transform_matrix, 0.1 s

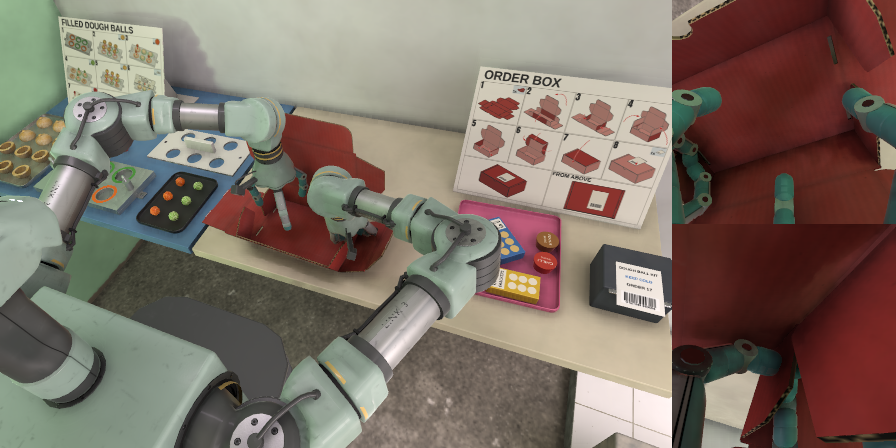R 567 -114 823, 39 -1 -92, 4 100 1, 0, tips 0 -10 132, 5 4 132, -5 4 132. L 532 48 895, 0 0 -100, -8 100 0, 101, tips 0 58 146, 52 -32 147, -50 -29 147. Base. Camera -16 -370 1593, 58 30 -76, 37 -92 -8
right matrix: -0.921 0.039 0.388 0.567 0.038 0.999 -0.009 -0.114 -0.388 0.006 -0.922 0.823; gripper: 0.000; thumb: 0.000 -0.010 0.132; index: 0.005 0.004 0.132; middle: -0.005 0.004 0.132
left matrix: -0.997 -0.083 0.003 0.532 -0.083 0.997 0.002 0.048 -0.003 0.001 -1.000 0.895; gripper: 0.101; thumb: 0.000 0.058 0.146; index: 0.052 -0.032 0.147; middle: -0.050 -0.029 0.147
base: 0.000 0.000 0.000

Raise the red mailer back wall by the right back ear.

right matrix: -0.926 0.043 0.376 0.565 0.041 0.999 -0.012 -0.115 -0.376 0.004 -0.927 0.813; gripper: 0.012; thumb: 0.000 0.006 0.119; index: -0.014 -0.008 0.110; middle: 0.017 -0.009 0.109
left matrix: -0.897 -0.443 0.001 0.528 -0.443 0.897 0.003 0.067 -0.003 0.002 -1.000 0.906; gripper: 0.100; index: 0.050 -0.029 0.146; middle: -0.051 -0.029 0.147
